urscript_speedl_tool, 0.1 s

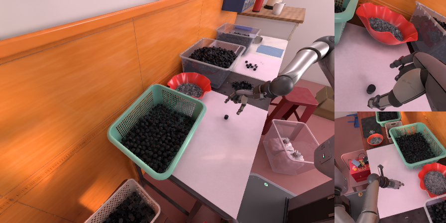R 306 477 499, -34 93 -15, -40 0 92, 48, tips 13 -1 105, 13 82 105, 5 37 63, -8 34 55. Camera 556, 0 71 70, 100 0 0

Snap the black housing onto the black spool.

speedl(in_tool([-0.016, 0.003, 0.069, 0.00, 0.00, 0.00]), a=5)
rq_move(150)
set_thumb([0.000, 0.040, 0.003])
set_index([0.000, -0.070, 0.007])
set_middle([0.000, 0.000, 0.000])
set_ring([0.000, 0.000, 0.000])
